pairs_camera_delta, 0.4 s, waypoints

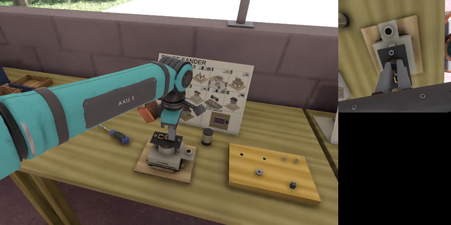R 11 75 659, -1 80 60, -25 58 -78, 11. Camera 1434, 1 -80 -60

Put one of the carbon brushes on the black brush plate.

position x=+0 y=+4 z=+3 grip=-11
